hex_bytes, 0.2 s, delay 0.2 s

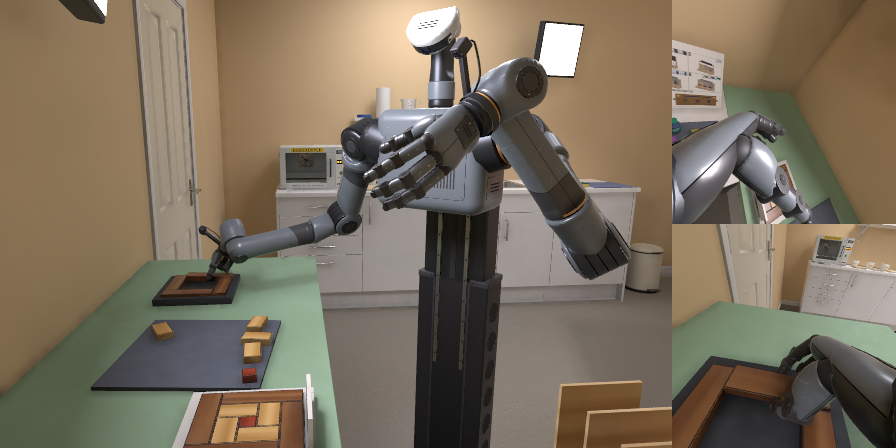R -414 489 1538, -49 87 1, 9 5 99, 20, tips 16 22 123, 26 72 125, 6 45 63, -14 43 57. L 66 55 684, -83 43 34, 19 -35 92, 96, tips 17 13 122, 29 -106 123, 6 -107 125, -18 -107 121. Base. Camera 524, 0 20 98, 100 0 0

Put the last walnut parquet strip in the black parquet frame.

800800800800800800C2E7FD7E08028018217F9800800800800800800800800800800800800000800800800800800800800800800800800800800800800
